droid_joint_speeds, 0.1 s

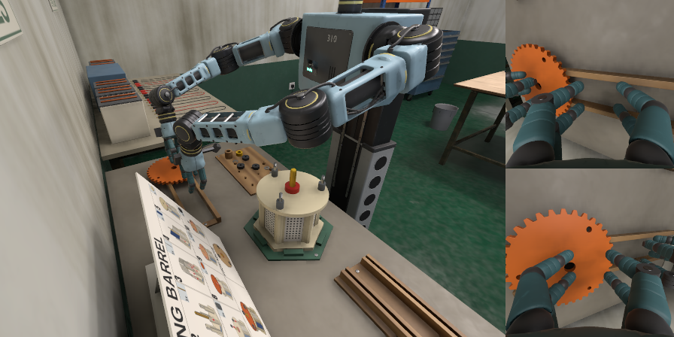R joints 66 41 -81 69 -83 70 105, 545 -204 74, -4 36 -93, -11 93 36, 43, tips 19 -30 131, 19 30 131, -19 29 131, -19 -29 131. L joints 70 6 -90 60 -96 60 148, 528 -74 71, 4 -36 -93, -9 93 -36, 44, tips 19 44 131, 19 -16 131, -19 -15 131, -19 44 131. Torso joints 736. Base. Camera 622 629 538, -34 -77 -54, -91 41 -1

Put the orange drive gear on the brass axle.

[0.00, 0.02, 0.00, 0.05, -0.01, -0.01, 0.03, 0.61, 0.000, 0.000, 0.000, 0.000, 0.000, 0.000, 0.000, 0.000, 0.000, 0.000, 0.000, 0.000, 0.00, 0.03, 0.00, 0.06, -0.01, -0.01, 0.03, 0.61, 0.000, 0.000, 0.000, 0.000, 0.000, 0.000, 0.000, 0.000, 0.000, 0.000, 0.000, 0.000, 0.000, 0.079, -0.216, 0.02]
